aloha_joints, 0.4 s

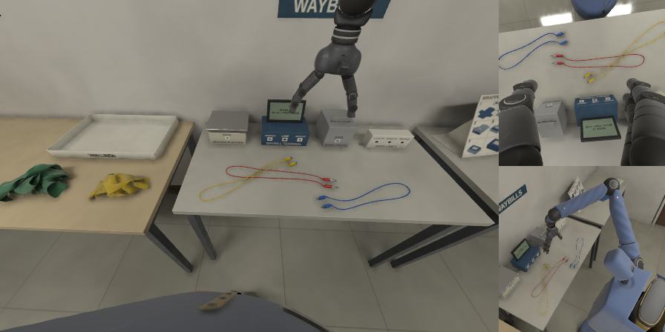R joints 137 26 -121 110 -68 36 80, 687 -92 352, 0 0 -100, 0 100 0, 152, tips 0 -92 177, 15 90 178, -15 90 178. Torso joints 622. Base. Camera 132 17 638, 66 15 -73, 22 -97 0
[2.396, 0.449, -2.106, 1.923, -1.195, 0.637, 1.394, 1.00, 0.000, -0.092, 0.177, 0.015, 0.090, 0.178, -0.015, 0.090, 0.178, 0.622, 0.000, 0.000, 0.000]

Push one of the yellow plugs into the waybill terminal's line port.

[2.394, 0.453, -2.110, 1.920, -1.194, 0.636, 1.389, 1.00, 0.000, -0.092, 0.177, 0.015, 0.090, 0.178, -0.015, 0.090, 0.178, 0.622, -0.020, 0.032, 0.024]
